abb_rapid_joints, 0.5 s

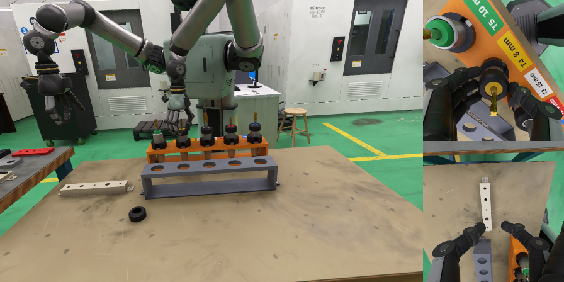R joints 131 28 -134 86 -70 36 -69, 597 -258 267, 0 1 -100, -87 -49 -1, 23, tips 0 -21 145, 23 103 129, 0 20 147, -23 103 129. L joints 131 8 -116 136 -48 15 -165, 315 25 168, 0 -1 -100, -95 32 0, 46, tips 0 32 145, 23 -27 146, 0 -31 147, -23 -26 146. Torso joints 677. Base. Camera 1060 501 450, -85 -39 -36, -40 91 -5
T_ROB_R: MoveAbsJ [130.5,28.4,-134.0,85.9,-70.1,36.4,-69.3], vmax, fine, tool0;
T_ROB_R: g_MoveTo 23.3;
T_ROB_R: Set_thumb [0.0,-21.5,145.0];
T_ROB_R: Set_index [23.0,102.7,129.1];
T_ROB_R: Set_middle [0.0,19.5,146.9];
T_ROB_R: Set_ring [-23.0,102.7,129.1];
T_ROB_L: MoveAbsJ [130.7,8.3,-116.5,135.7,-48.2,15.1,-164.8], vmax, fine, tool0;
T_ROB_L: g_MoveTo 45.5;
T_ROB_L: Set_thumb [0.0,32.4,145.1];
T_ROB_L: Set_index [23.0,-26.6,145.9];
T_ROB_L: Set_middle [0.0,-30.9,147.1];
T_ROB_L: Set_ring [-23.0,-25.8,146.1];
Set_torso [676.8];
Set_base [0.0,0.0,0.0];

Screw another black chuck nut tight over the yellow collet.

T_ROB_R: Set_thumb [0.0,-21.7,144.9];
T_ROB_R: Set_index [23.0,102.4,129.4];
T_ROB_R: Set_middle [0.0,19.6,146.9];
T_ROB_R: Set_ring [-23.0,102.8,129.3];
T_ROB_L: MoveAbsJ [130.3,8.4,-116.3,135.6,-48.7,15.1,-160.2], vmax, fine, tool0;
T_ROB_L: g_MoveTo 48.5;
T_ROB_L: Set_thumb [0.0,33.3,145.1];
T_ROB_L: Set_index [23.0,-26.8,145.9];
T_ROB_L: Set_middle [0.0,-31.9,147.1];
T_ROB_L: Set_ring [-23.0,-26.8,146.1];
Set_base [-0.2,0.0,0.0];
